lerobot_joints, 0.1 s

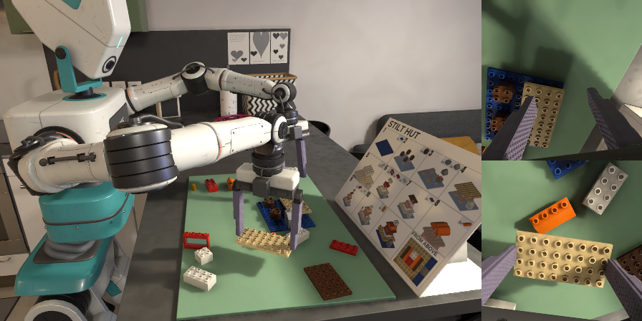R joints 112 44 -111 95 -75 84 -10, 485 -234 971, -1 0 -100, 84 -54 -1, 121. L joints 109 4 -122 47 -50 72 -29, 626 44 986, 10 -18 -98, 89 45 1, 69. Torso joints 355. Base. Camera 353 -867 1415, 11 92 -37, 99 -13 -2
{"right_j1.pos": 111.6, "right_j2.pos": 43.9, "right_j3.pos": -110.7, "right_j4.pos": 95.4, "right_j5.pos": -74.7, "right_j6.pos": 83.8, "right_j7.pos": -9.9, "right_grip.pos": 94, "left_j1.pos": 108.7, "left_j2.pos": 4.4, "left_j3.pos": -121.8, "left_j4.pos": 47.3, "left_j5.pos": -50.1, "left_j6.pos": 71.8, "left_j7.pos": -29.4, "left_grip.pos": 54, "t1.pos": 354.7, "forward.pos": 0.0, "left.pos": 0.0, "turn_left.pos": 0.0}

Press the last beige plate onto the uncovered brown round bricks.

{"right_j1.pos": 111.6, "right_j2.pos": 34.2, "right_j3.pos": -109.5, "right_j4.pos": 90.0, "right_j5.pos": -72.2, "right_j6.pos": 83.6, "right_j7.pos": 7.1, "right_grip.pos": 90, "left_j1.pos": 111.0, "left_j2.pos": 11.6, "left_j3.pos": -125.0, "left_j4.pos": 52.6, "left_j5.pos": -51.3, "left_j6.pos": 69.2, "left_j7.pos": -18.2, "left_grip.pos": 39, "t1.pos": 355.2, "forward.pos": 0.0, "left.pos": 0.0, "turn_left.pos": 0.0}
